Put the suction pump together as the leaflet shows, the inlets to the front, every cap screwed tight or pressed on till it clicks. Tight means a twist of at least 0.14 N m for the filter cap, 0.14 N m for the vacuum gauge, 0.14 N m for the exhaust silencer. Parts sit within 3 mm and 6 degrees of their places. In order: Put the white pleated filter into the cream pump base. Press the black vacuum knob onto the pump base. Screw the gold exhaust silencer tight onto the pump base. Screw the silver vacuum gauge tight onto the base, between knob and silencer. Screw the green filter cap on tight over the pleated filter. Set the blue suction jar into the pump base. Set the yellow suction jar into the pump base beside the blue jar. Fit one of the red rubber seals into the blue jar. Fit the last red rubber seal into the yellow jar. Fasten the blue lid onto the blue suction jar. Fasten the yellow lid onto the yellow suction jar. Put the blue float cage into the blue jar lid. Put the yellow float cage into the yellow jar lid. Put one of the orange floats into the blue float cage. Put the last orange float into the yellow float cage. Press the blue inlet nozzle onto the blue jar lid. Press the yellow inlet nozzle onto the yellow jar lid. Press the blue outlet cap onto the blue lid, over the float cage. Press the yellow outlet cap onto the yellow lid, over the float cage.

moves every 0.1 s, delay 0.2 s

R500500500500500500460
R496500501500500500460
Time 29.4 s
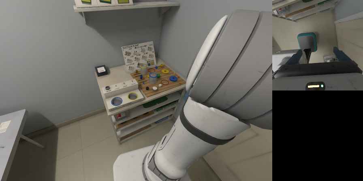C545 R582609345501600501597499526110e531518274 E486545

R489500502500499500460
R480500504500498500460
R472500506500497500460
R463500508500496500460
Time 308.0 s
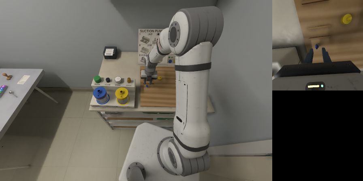C557 R523668372500600500600500495030e535537315 E520557

R499515500500500500500
R500512499
R500509500
R500505500
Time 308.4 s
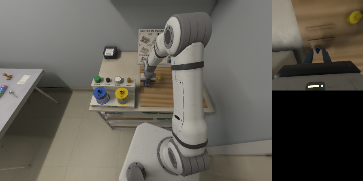C557 R522676372500600500600500495030e534541320 E520557

hold
hold
R500500500500500500470
hold
hold
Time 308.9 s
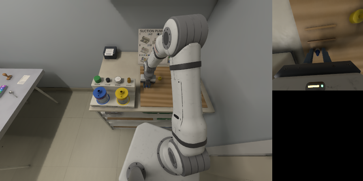C557 R522678372500600500600500495030e534543321 E520557

hold
hold
hold
hold
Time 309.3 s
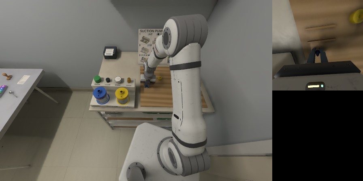C557 R522678372500600500600500495015e534543321 E520557

hold
R500493500
R499485499
R495476497
R490469495
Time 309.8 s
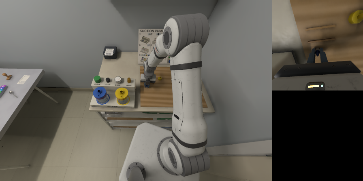C557 R522676372500600500600500495015e534542320 E520557

R482463492
R476460489
R472458487
R470458486
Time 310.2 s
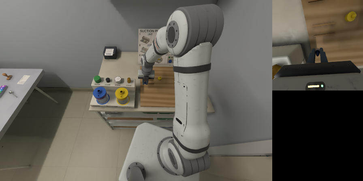C557 R515660369500600501600500495015e532533308 E520557

R467460485
R465464484499499500500
R461469482
R458475481
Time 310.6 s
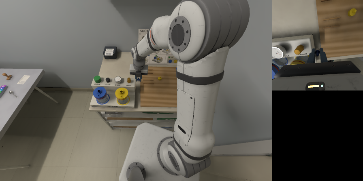C557 R503644363500600500600500495015e530527298 E520557

R455484479500500500500
R452492479
R451498478
R452501478
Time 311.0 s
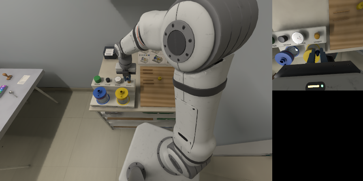C557 R484635354501600500600499496015e526524290 E520557

R452502477
R451502478
R452503478
R455503479
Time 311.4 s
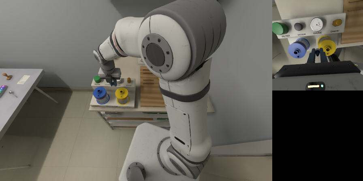C557 R460635343501600500600499496015e514527287 E520557

R461502482500499501500
R468501486
R478501490
R486501493500500500500
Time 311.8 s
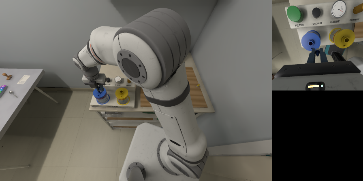C557 R444636335500600500600500496015e507529286 E520557

R493500496
hold
R500500500
hold
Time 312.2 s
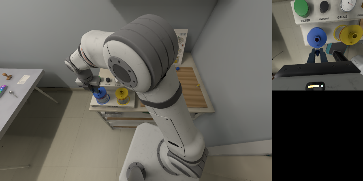C557 R439636332500600500600500496015e503531285 E520557

hold
R500506500
R500512501
R500516501
R500516500
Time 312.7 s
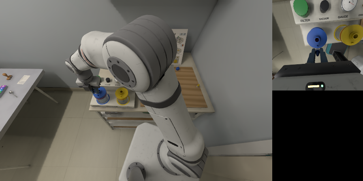C557 R439639333500600500600500496015e502532286 E520557

R501514500
R500510500
R500506500
hold
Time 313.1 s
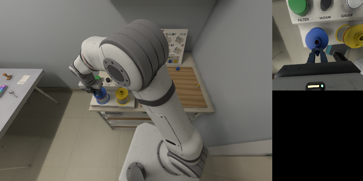C557 R439644333500600500600500496015e501533287 E520557

hold
hold
R500503500
R500505500
R500506500
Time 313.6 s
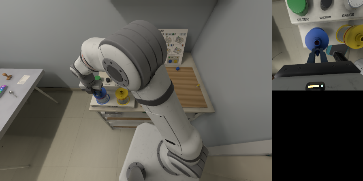C557 R439645333500600500600500496015e500534288 E520557

R500506500
R500507500
R500508500
hold
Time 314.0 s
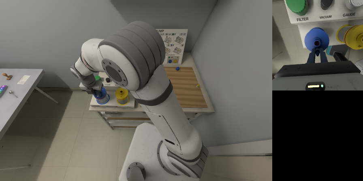C557 R438647333500600500600500496015e499534288 E520557

R500505500
hold
hold
R500503500
R500502500500500500515
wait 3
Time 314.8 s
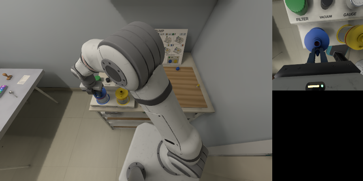C557 R438647333500600500600500496015e499535288 E520557

R500499500
hold
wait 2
R500493500
R500485500
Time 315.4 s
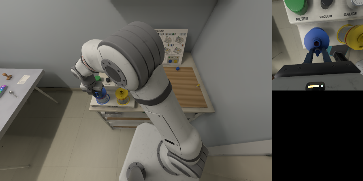C557 R439648333500600500600500496030e499535288 E520557

R503476501
R508473502
R525479505
R542489508
